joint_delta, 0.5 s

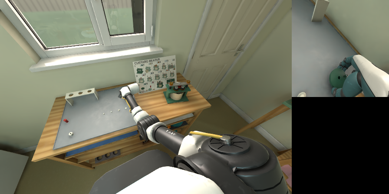R joints 39 -8 52 -2 -55 -8, 650 -134 877, 0 0 -100, 98 19 0, 51, tips 15 13 124, 24 79 125, 6 79 125, -10 40 63, -21 39 56. Torso joints 441. Base. Head -25 48. Camera 65 -36 1542, 60 -28 -74, -42 -91 0

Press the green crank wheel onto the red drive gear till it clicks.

R498498522498481501485t502521497i499488498m500489498r500501494l500501496 B500500500
